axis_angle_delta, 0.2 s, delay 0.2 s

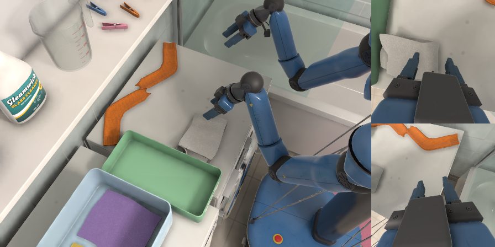R 574 -321 998, 62 31 -72, 44 -90 0, 47. L 528 -9 944, 53 8 -84, -4 -99 -12, 66. Base. Camera 342 693 1995, 20 -49 -85, -93 -38 0

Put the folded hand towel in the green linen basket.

right position: 0.0 0.0 0.0
left position: 0.7 0.5 -3.9; rotation: 0.44 0.75 0.50 7.5
base: 0.0 0.0 0.0
